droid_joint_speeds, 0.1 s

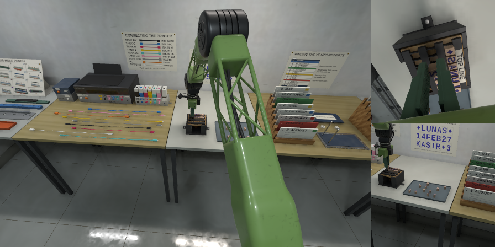R joints -14 49 89 0 42 -75, 922 223 108, 0 0 -100, 100 0 0, 13. Torso joints 643. Base. Camera 25 201 794, 76 5 -64, 7 -100 0

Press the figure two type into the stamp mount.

[0.00, 0.04, 0.01, 0.00, -0.05, 0.00, 1.00, -0.001, 0.000, 0.000, 0.00]
